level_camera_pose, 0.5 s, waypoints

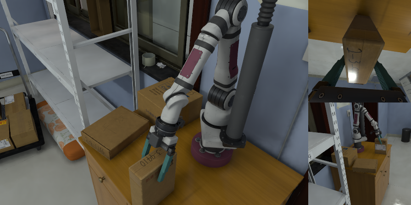R -8 606 477, -28 93 -26, 69 0 -73, 71. Camera 768, 0 59 81, 100 0 0
R498652369472593474569500427071

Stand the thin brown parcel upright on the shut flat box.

R498651369472593474569500427065
